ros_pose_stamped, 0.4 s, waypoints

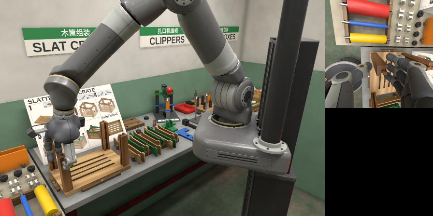R 573 280 147, 24 -6 -97, 83 -51 23, 38, tips 0 -31 176, 30 27 178, 0 31 179, -30 27 178. Base. Camera 54 801 570, 29 -89 -34, -95 -31 0
pose: {position: {x: 0.5729, y: 0.2802, z: 0.1466}, orientation: {x: 0.863, y: 0.489, z: 0.089, w: 0.086}}
gripper: {position: 0.0380}
thumb: {thumb_x: 0.0000, thumb_y: -0.0306, thumb_z: 0.1757}
index: {index_x: 0.0303, index_y: 0.0273, index_z: 0.1778}
middle: {middle_x: 0.0000, middle_y: 0.0307, middle_z: 0.1787}
ring: {ring_x: -0.0303, ring_y: 0.0273, ring_z: 0.1778}
base: {forward: 0.0000, left: 0.0000, turn_left: 0.000}

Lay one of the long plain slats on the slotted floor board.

pose: {position: {x: 0.5670, y: 0.2518, z: 0.2063}, orientation: {x: 0.904, y: 0.410, z: 0.077, w: 0.094}}
gripper: {position: 0.0234}
thumb: {thumb_x: 0.0000, thumb_y: -0.0272, thumb_z: 0.1758}
index: {index_x: 0.0303, index_y: 0.0257, index_z: 0.1778}
middle: {middle_x: 0.0000, middle_y: 0.0265, middle_z: 0.1781}
ring: {ring_x: -0.0303, ring_y: 0.0257, ring_z: 0.1778}
